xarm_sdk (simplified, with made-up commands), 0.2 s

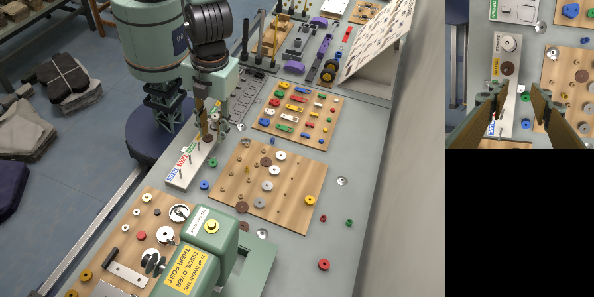R 508 -470 882, 0 0 -100, 100 -3 0, 45. Base. Camera 817 -1062 1590, -27 59 -76, 91 42 0
arm.set_servo_cartesian([507.9, -470.2, 881.7, 180.0, 0.0, 88.4])
arm.set_gripper_position(218)
base.move(0.0, 0.0, 0.0)

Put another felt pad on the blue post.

arm.set_servo_cartesian([552.6, -512.5, 872.3, 179.8, 0.2, 86.5])
